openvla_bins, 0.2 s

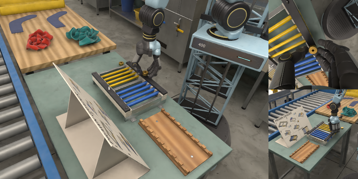R 58 -93 996, -5 77 63, 99 -2 11, 27, tips 0 -27 176, 30 23 178, 0 23 179, -30 22 178. Base. Camera 1415, 5 -77 -63

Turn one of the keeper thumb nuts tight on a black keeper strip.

128 128 128 128 131 130 18 128 138 125 128 127 127 128 127 126 128 126 127 128 128 128
